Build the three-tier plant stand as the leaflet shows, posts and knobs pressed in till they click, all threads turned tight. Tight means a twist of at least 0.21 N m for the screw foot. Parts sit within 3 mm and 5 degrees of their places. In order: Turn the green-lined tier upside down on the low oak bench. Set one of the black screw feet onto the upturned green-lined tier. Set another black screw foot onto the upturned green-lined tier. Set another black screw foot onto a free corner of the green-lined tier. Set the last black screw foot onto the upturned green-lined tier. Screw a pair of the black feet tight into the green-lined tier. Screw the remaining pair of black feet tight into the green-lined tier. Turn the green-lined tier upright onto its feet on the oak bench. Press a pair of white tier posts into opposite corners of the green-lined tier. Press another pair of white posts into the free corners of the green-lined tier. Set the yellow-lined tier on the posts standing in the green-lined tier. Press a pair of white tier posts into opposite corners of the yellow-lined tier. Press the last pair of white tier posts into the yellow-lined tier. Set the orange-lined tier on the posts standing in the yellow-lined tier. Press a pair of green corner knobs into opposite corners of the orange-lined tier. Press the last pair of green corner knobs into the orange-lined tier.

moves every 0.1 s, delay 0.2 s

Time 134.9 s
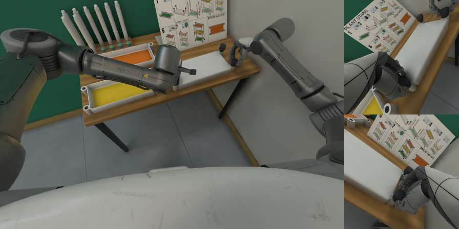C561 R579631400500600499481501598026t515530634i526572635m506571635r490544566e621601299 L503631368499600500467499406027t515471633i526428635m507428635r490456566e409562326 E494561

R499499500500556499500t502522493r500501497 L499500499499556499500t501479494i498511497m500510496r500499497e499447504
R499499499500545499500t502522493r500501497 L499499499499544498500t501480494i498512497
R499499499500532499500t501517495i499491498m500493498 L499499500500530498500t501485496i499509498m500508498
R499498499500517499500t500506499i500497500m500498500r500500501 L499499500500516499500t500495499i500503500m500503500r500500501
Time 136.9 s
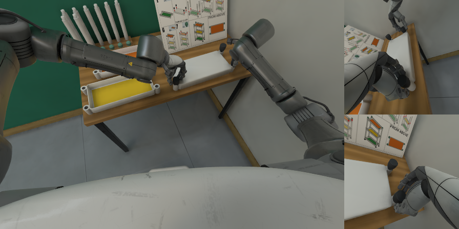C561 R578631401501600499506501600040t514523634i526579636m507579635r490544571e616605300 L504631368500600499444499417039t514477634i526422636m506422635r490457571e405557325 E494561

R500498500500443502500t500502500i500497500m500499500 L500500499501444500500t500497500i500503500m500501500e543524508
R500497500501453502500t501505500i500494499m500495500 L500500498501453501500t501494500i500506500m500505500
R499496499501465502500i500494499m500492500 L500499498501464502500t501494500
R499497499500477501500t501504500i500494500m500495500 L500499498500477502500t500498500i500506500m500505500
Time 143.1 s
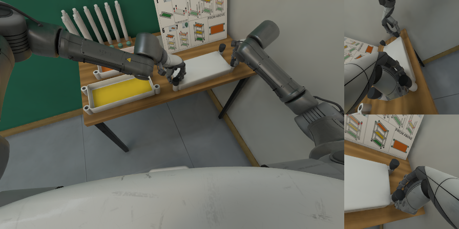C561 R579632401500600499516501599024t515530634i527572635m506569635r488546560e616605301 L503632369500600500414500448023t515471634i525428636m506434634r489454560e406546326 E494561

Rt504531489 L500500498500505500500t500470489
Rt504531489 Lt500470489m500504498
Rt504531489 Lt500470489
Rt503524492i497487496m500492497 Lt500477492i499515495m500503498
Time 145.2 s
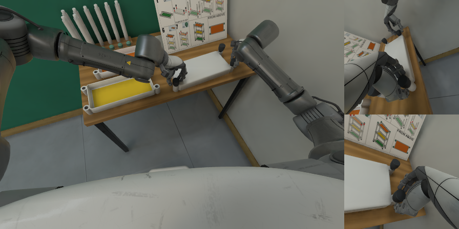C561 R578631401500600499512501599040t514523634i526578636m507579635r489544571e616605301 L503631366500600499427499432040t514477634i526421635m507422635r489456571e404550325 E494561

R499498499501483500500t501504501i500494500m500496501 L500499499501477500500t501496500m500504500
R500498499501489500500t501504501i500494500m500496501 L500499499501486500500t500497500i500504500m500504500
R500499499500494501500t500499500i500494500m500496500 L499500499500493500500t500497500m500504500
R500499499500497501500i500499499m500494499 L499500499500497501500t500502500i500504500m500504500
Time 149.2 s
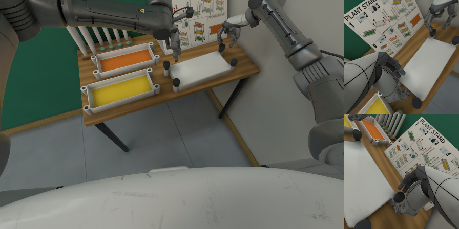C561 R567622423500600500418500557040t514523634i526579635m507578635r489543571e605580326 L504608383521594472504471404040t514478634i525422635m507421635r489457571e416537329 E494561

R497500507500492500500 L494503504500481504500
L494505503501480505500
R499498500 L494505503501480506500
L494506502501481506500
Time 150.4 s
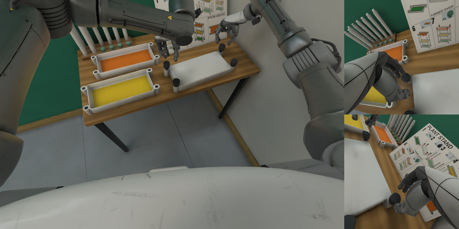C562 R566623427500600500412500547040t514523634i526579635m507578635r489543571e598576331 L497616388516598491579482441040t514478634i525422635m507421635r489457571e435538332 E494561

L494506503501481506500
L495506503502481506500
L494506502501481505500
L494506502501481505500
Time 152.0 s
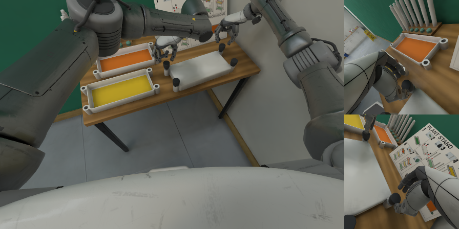C561 R566623427500600500412500547040t514523634i526579635m507578635r489543571e598576331 L491623393500600500600500504040t514478634i525422635m507421635r489457571e458549331 E494561

R499512498t501508500i500495500m500492500 L500513497t501493500i500508500m500508500
R499507498t501504500i500495500m500496500 Lt501491500i500504500m500505500
Rt500499500i500495500m500496500 L499502498t500497500i500504500m500505500
Rt500501500i500499500m500499500 Li500501500m500502500
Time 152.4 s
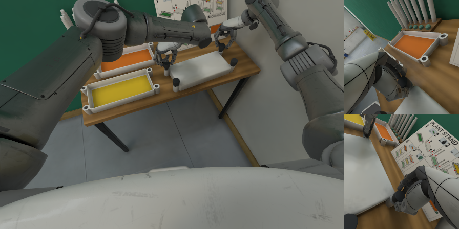C562 R565628427500600500412500547030t515527634i526573635m507573635r489543571e597579331 L492628392500600500600500504029t515473634i526427635m507427635r489457571e459552331 E494561

Rt501510498i499497499m500496499r500500499 Lt500490498i499506499m500506498r500499498
R500500498501503500500t502520495i499494498m499493497r500500497 L499500499500503500500t502480494i499509497m500509496r500500497
R499499498501507500500t502524493i499490497m499490496 L499500499500507500500t502478494i499510497m500510496r500500497
R499499499500516500500t502522493r500500497 L499500499500516500500t502478493i499511497m500511496r500500497
R499499499499526499500t502522493i499490497m500489496r500500497 L499500499500526500500t502479494r500500497
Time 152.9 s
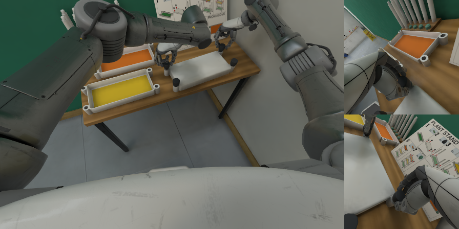C561 R566629427500600500413500549027t515529634i525572635m507572635r489544569e599580329 L492629392500600500600500501027t515471634i526429635m507428635r489456569e458552331 E494561

R499499499500540499500t502522493r500500497 L499500499500540499500t502479494r500500497e466483505
R499499498501550500500t502522493r500500497 L499500499500551499500t502479494r500499497
R499499498501556500500t502522494r500501497 L499500498500556499500t502479494r500499497
R498500499501557500500t502522493i498490497r500501497 L499500498500557500500t502479494r500499497e451484499
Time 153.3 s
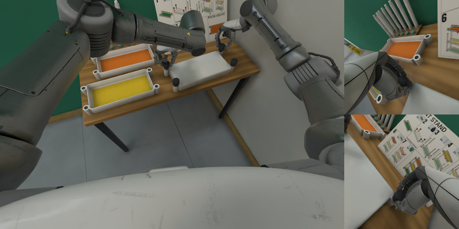C561 R566629427501600499442501581026t515529634i526571635m507571635r489544565e605588322 L492629392500600500591500459026t515471634i526429635m507429635r489456565e444546333 E494561

R498500500501558500500t502522493r500501497 L499500499499558499500t502479494r500499497
R498499500501558499500t502522493r500501498 L499500499499558499500t502479494e453490494
R498499500500558499500t502522494 L499500499500558499500t502479494r500499498
R498499499500558499500t502522494r500502499 L499500498500558499500t502479494r500499499e461491491
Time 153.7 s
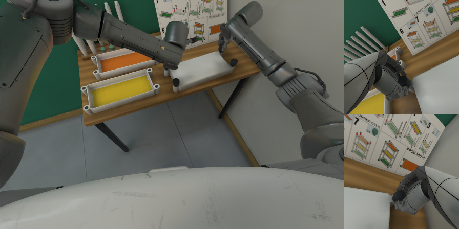C561 R566629427499600500518500598026t515529634i526571635m507571635r489545562e595597323 L492629393500600499534499406026t515471634i526429635m507429635r489455561e425540331 E494561

R499499499500558499500t501522493 L499500498499558499500t502478493
R499499499500556498500t501522493 L499501498499556499500t502479494e493478496
R499499498499545498500t501523493m500490497 L499501499500545498500t502479494
R499499498499531498500t501517495i499492498m500493497 L499500500500531498500t501484496i498508498m499508498
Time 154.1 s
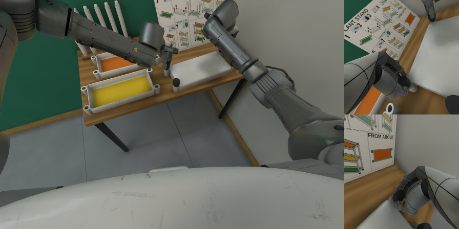C561 R566629427498600501583501555026t515529634i526571635m507571635r489547560e573595331 L492629392498600499455498411026t515471634i526429635m507429635r489454560e415533328 E494561

R500499498499517499500t500506499i500497499m500497499 L499499500500517499500t500494499i499503499m500503499
R500499498500508499500t500499500i500501500m499500500 L499500500500507500500t500501500i500499500m500499500
hold
Rt500499500m500501500 Li500499500m500499500
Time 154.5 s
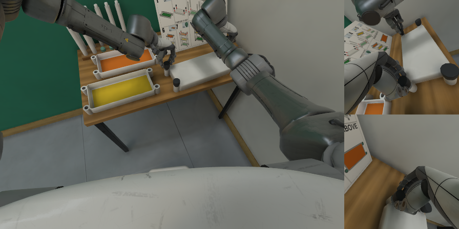C561 R566629427500600501598500519027t515528634i526572635m507572635r489547560e563589335 L492629392500600499424499435028t515472634i526428635m507428635r489454560e420525329 E494561

Ri500501500 L500500499500500500500t500501500m500499500
Rt500498500i500503500m501503500 Lt500503500i500497500m500497500
Rt499495500i500506500m500506500r500499503 L500499499t499505500i500494500m500494500r500501503
Rt499496500m500506500r500497506 Li500495500m500496500r500501506
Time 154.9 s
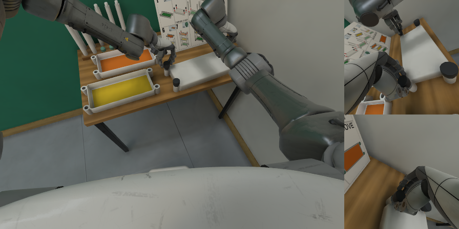C561 R566629427500600501598500518031t515526634i526573635m507573635r489547560e563589335 L492629392500600499424499435031t515473634i526427635m507426635r489454560e421525329 E494561

Rt500498500i500502500m500503500r500497507 Lt500502500r500501507
R500498499500499500500r500498507 L500499498500499500500r500501506
R500498499500492500500 L500499498500492500500r500501505
R501498500500482500500r500500503 L499499497500483500500r500501504
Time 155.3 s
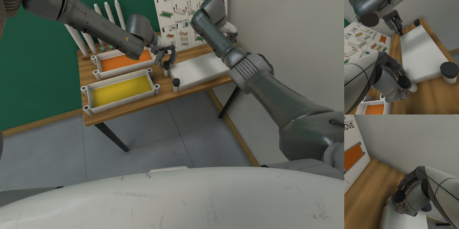C562 R566629426500600501598500518040t514523634i526578635m507579635r489544567e563589335 L492629392500600499424499435040t514477634i526421635m507422635r489455567e421525328 E494561

R501499500500466501500i499500500e538518485 L499500498500466500500e478536499
R501499499500452501500r500500501 L499499499500452500500
R502499498500444501500 L500498500501443500500e511526505
R501499498500441501500 L501498499501442500500
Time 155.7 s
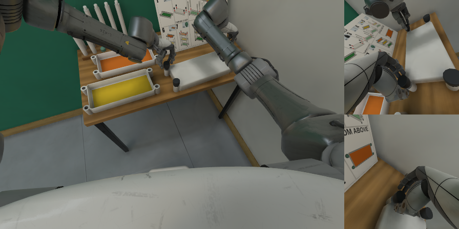C562 R566629427500600500587500550039t514523634i526578635m507578635r489543571e577596330 L492629392500600498450498413040t514478634i526421635m507422635r489456571e414537328 E494561

R501498499500441501500e551498480 L501499499501442500500e541513510
R500499499501441501500 L500500499500442501500
R500498499501442502500 L500499499500442501500e554512508
R500498499500442502500 L500500498500441501500
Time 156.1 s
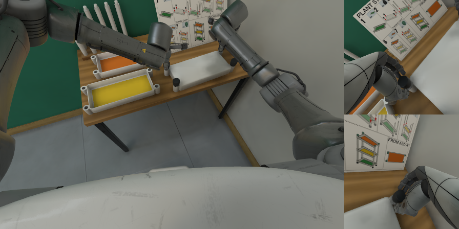C561 R566629427501600499523501597039t514523634i525578635m507578635r489543571e598596322 L492629392502600499529499404040t514477634i526421635m507422635r489456571e426543331 E494561

R500497500500442502500 L500499499500441501500
R500496500500444502500t500502500m500499500 L500500498499444501500t500499500i500501500m500501500
R500496500500453502500t501505500i500496500m500495500 L500500498499453501500t501496500i500505500m500505500e549518495
R499495500501464502500i500493500m500492500 L500499497499464501500t501492500i500508500
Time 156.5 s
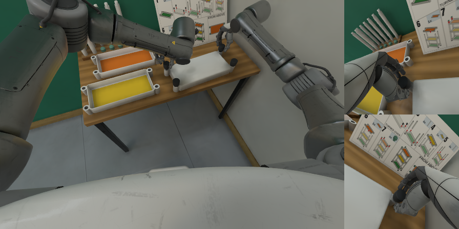C561 R566630427501600499444501583039t514523634i525578635m507578635r489543571e604585324 L491629393503600501590498456040t514477634i526421635m507422635r489456571e445550333 E494561

R498496499500477502500t501504500i500491500m500496500 L500498498500477501500t501491500i500505500m500505500
R499497499500487501500t501504500i500499500m500496500 L500499498500487501500t500502500i500505500m500505500
R499498498500496500500i500499500m500499500 L499499498500497500500i499500500m500505500
R500498498500505500500t501512497i500496498m500495498r500500498 L499499498500505500500t501492498i499505499m500503499r500500499
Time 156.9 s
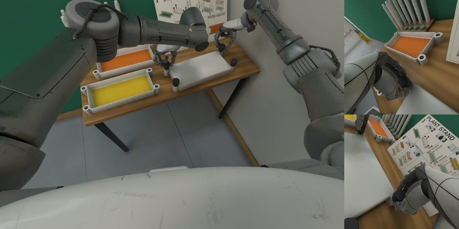C562 R566629427499600499413499550030t515527634i525573636m507572635r489543571e598578330 L492629392501600501600499500029t515472634i526427636m507427635r489456571e456554331 E494561

R500498498499516500500t502519495i499491498m499492497r500500497 L500499498500516500500t502482496i498508498m500506497r500500497
R499498498500526500500t501515496i499493498m499493498r500500497 L500499499500526500500t502482496i499508498
R499498498500539499500t501515496i499491498m499492498r500500497 L499499499501539500500t501485497i499509498m500507498r500500497e467485504
R499498498500550499500t501518495i499490498m500492497r500500497 L499499499501550500500t501484496i499510497m500508497r500500497
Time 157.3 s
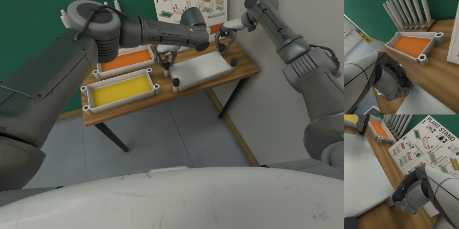C562 R566629427499600499420500560027t515529634i526573635m507571635r489543569e603582327 L492629392501600500599499488027t515472634i525428635m507429635r489456569e451552332 E494561

R498498499501556500500t502520494i499489497m500491496r500500497 L499499499500556500500t501482495i499511497m500509497r500500497
R497499499501558500500t502523493i498489497m500491496r500500497 L499499499499557499500t501480494i498512496m499510496r500500497e451486499
R497499499501558499500t502523493r500501497 L499499499499557499500t501479494r500499497e451487496
R497498499501558499500t502522493m500491497r500501497 L499499499500558499500t501479494r500499497e452487493
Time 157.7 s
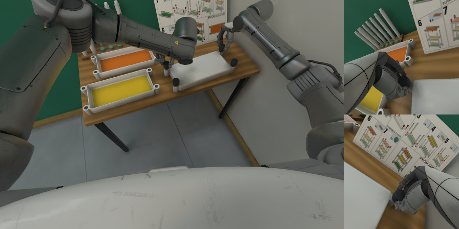C561 R566629427499600499477501597026t515529634i526572635m506570635r489543565e604591321 L492629392500600500568500427027t515471634i526428635m507429635r489456566e433544332 E494561

R498498500501558499500t502522493 L499499499500558499500t501479494r500499497
R498499500500558499500t502522493r500501498 L500499499500558499500t501479494e462492491
R499498499499558498500t502522493 L499499499500557499500t501479494r500499498
R499498498499556498500t501522493r500501499 L499500499500555499500t501479494e492477496
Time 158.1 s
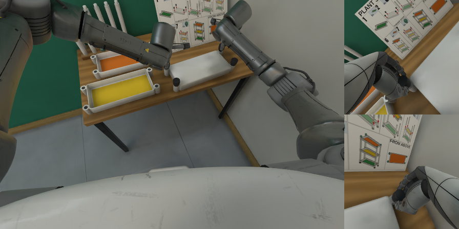C561 R566629427498600501555501584026t515529634i526572635m507570635r489544562e588596326 L492628392499600499494498400026t515471634i525428635m506429635r489455562e416539329 E494561

R499498498499545498500t502523493r500502499 L499499499500545498500t501479494r500499499
R500498498499532498500t501517495i499492498m500494498r500501499 L499499500500531498500t500484496i499510498m500507498
R501497498500518498500t500506498i500497499m500498499r500499500 L499498501500517499500t500495499i500503499m500503499
R501497499500508499500t500499500i500501500m500501500 Lt500501500i500499500m500499500r500501500
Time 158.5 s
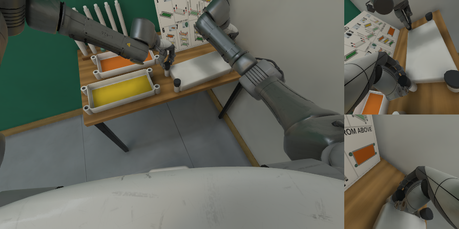C562 R566630427499600501596501529026t515529634i526572635m507569635r489546560e567589335 L492629391499600499431499428026t515471634i526428635m506429635r489454560e417529328 E494561

hold
R499498499i500502500m500501500 L499499499500500500500t500501500i499500500
Rt500501500m500501500 L499499498t500501500i499500500m500500499
Rt500499500i500503500m500503500 Lt500503500i500498500m500498500
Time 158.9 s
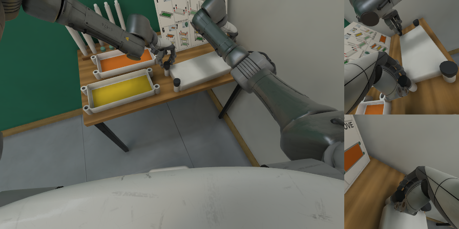C562 R566629427500600501598500518030t514526634i526573635m507570635r489545561e564588336 L492629392500600499424499435030t515472634i526426635m506427635r489454560e420526328 E494561

Rt499496499i500505500m500507500r500499503 Lt499504500i500496500m500496500
Ri500504500r500499506 Lt500503500m500496500
Rt500498500r500499506 Lr500501503
R500499498500499500500m500502500r500499506 L500500499500499500500t500501500r500501506
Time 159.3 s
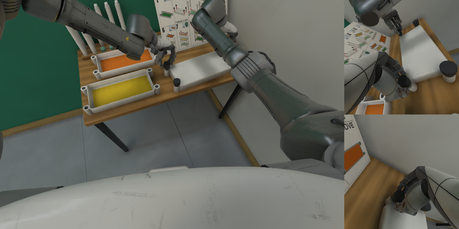C562 R566629427500600500598500518037t514524634i526577635m507575635r489544562e564588336 L492629392500600499424499435036t514476634i525423636m506424635r489455560e420526328 E494561

R499499500500492500500r500500505 L501500498500492500500m501499500r500502507
R499499501500482500500 L501500498500483500500r500501506
R499499501500466500500r500500502 L500500498500466500500r500500505e480538499
R500499500500452501500 L500499499500452500500
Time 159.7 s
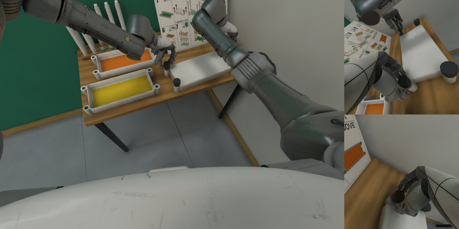C562 R566629427500600500597500525040t514522634i526578635m507579635r489543570e567590334 L492630392499600499429499430039t514477634i525422636m506422635r489457567e415531328 E494561

R501499498500444501500e558516475 L500498500501443500500r500500502e511529505
R501499498500442501500 L501499500501441500500
R501499499500441501500 L501500499501442500500e541513510
R500499499500441501500 L500500499500442501500
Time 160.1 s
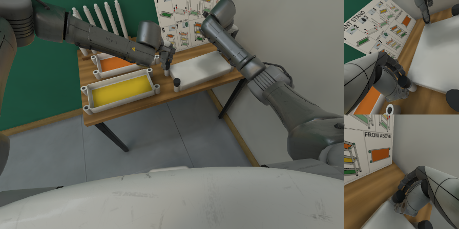C561 R566629427500600500560500580040t514523634i526578635m507579635r489543571e589596326 L492629392501600498489498401039t514477634i525421636m507422635r489456571e417543329 E494561

R500498499501442502500 L500499499500442501500
R500498499500442502500 L500499498500442501500e554517504
R501497499500443502500 L500499498500443501500
R500497500500445502500t500502500m500499500 L500499498499445501500t500499500i500502500m500501500
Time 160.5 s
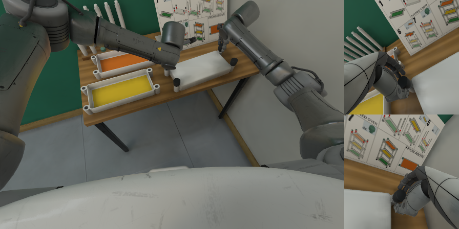C561 R566630427501600499482501598040t514523634i526578635m507579635r489543571e604590322 L492629392503600500565498424039t514477634i525421636m507422635r489457571e435548332 E494561

R499497500500454502500t501505500i500496500m500496500 L500500498499453501500t501496500i500505500m500504500e551518496
R498496500500464502500i500493500m500492500 L499500498499464501500t501493500i500505500m500508500
R498496499500476501500t501504500i500491500m500496500 L500499498500476501500t501496500i500506500m500504500
R499496498500485501500t501504500i500499500m500496500 L499499498500486501500t500502500i500506500m500505500
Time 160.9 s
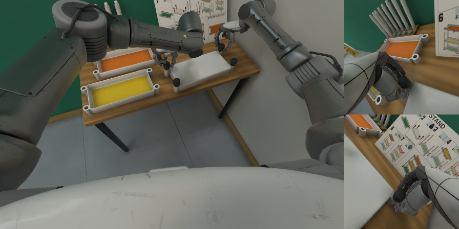C562 R566630427501600499422501563035t514526634i526576635m507576635r489543571e601580329 L492629392502600501599498485034t514474634i525425636m507424635r489457571e453554331 E494561

R499498497500495500500t500502500i499499500m500499500 L499499498500496500500t500498500i500502500m500501500
R500498497500504500500t501511498i499496499m500495499r500500498 L499499499500504500500t501488497i499505498m500505498r500500498
R500499497500515500500t501516496i499492498m500493498r500500497 L500499499500514500500t502482496i499506498m500506498r500500497
R500499497500525500500t501516496r500500497 L499499499501525500500t501484496r500500497
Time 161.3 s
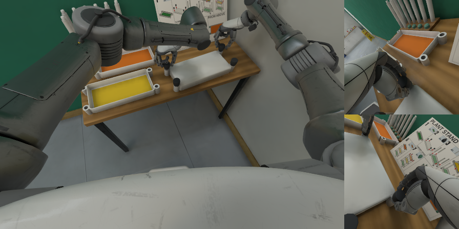C562 R566629427500600500412500548030t515527634i526574635m507572635r489543571e598577331 L492629392502600501600498502030t514475634i526428636m507428635r489457571e456555331 E494561

R500499498500538499500t501517495i499490498m499491497r500500497 L499498499501538500500t501484496i499508498m499507498r500500497e466486504
R499499498500550499500t501519494m499490496r500500497 L499499499500550500500t501483496i499509498m499508497r500500497
R498499499501556500500t502522493i498489497m499489496r500500497 L499499499500556500500t501481495i499510497m499509497r500500497e452481501
R498499499501557500500t502523493i498488497r500500497 L498499498500557499500t502479494i498511497m500510496r500499497
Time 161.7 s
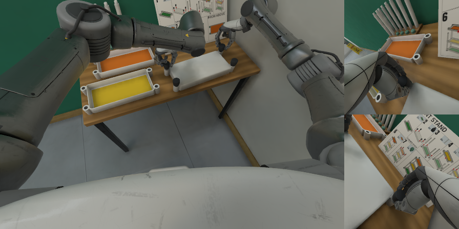C562 R566630427500600499440501580027t515529634i526572635m506571635r489543567e606585323 L492630392501600501592499461027t515471634i526428635m507429635r489457567e443550332 E494561

R498499499501558500500t502523493r500501497 L499499499500557499500t502479494i498512497r500499497e451486496
R498499499501558499500t502523493r500501497 L499499499500558499500t502479494r500499497
R499499500501558499500t502523493 L499499499500558499500t501479494r500499497e455489492
R498498500500558499500t502523493r500501498 L499499499500558499500t501479493
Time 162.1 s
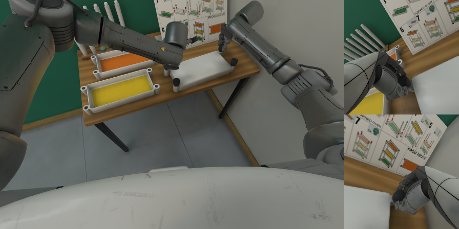C561 R566630427498600500516501599026t515529634i526572636m506570635r489544563e599594323 L492630392501600499536499407026t515471634i525428636m506429635r489456563e423544331 E494561

R499498499499558498500t501523493 L499499499500558499500t501479493r500499499
R499498498499557498500t501523493r500501499 L499500499500557499500t501479493r500498499e490478496
R499498498499546498500t501523493r499502499 L499499499500546499500t501479494
R499498498500533498500t501519495i498491498m500493498r500501499 L499499499500532499500t501483495i499510497m500508497
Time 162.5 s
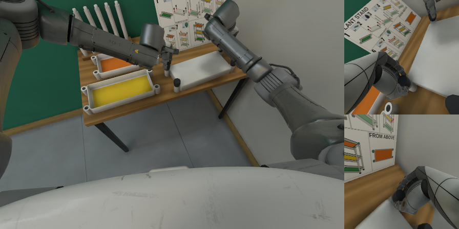C561 R566630427498600501582501557026t515529634i526571636m506570635r489545561e576593331 L493630392499600499457498410026t515470634i525428636m506429635r489454561e413538328 E494561

R500498498500519499500t500507498i499497499m500497499r500499500 L499498500500518499500t500494499i500504499m500503499r500501500
R500498498500509499500t500499500i500501500m500501500 L499498500500508499500t500500499i500499500m500499500r500501501
Lt500501500
Ri500501500m500501500 Li499499500
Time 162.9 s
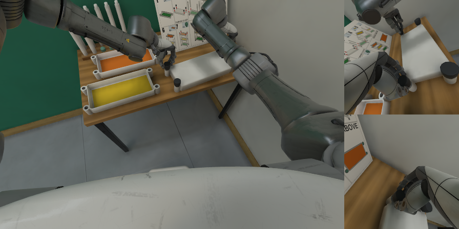C562 R566630427499600501598500519027t515527634i526572636m506570635r489545560e565588336 L492630392500600499424499435027t515471634i526428636m506428635r489454560e418528328 E494561

Rt500500499i500501500m500501500 Lm500499500
Rt500498500i500503500m500503500 Lt500502500i500498500m500498500
Rt499495500i500506500m500506500r500499503 Lt499505500i500494500m500494500r500501502
Rr500499506 Lt499505500m500495500r500501505
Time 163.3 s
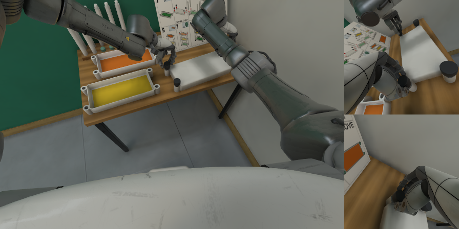C562 R566630427500600501598500518031t515526634i526574636m506573635r489545561e564587336 L492630392500600499424499435031t515473634i525425636m506426635r489454561e419528328 E494561

Rt500498500m501504500r500500507 Lt500503500i500497499m500497500r500503507
R500499499500499500500r500499506 Li500500499r500502507
R500499500500493500500t500501500r500500505 L500500498500493500500i500501500r500501505
R500499500500484500500 L500500497500484501500
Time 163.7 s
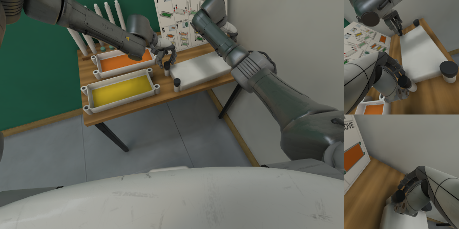C562 R566630427500600501598500518040t514522634i526579636m507578635r489544568e564587336 L492630392500600499424499435040t514477634i525421635m507421635r489457568e419528328 E494561

R500499500500468500500r500500502e537516486 L499501497500468501500e480539498
R501499499500453501500 L500499499501453500500r500500501
R502499498500444501500 L500499500501444499500e509531505
R501499498500441501500 L501499500501442500500
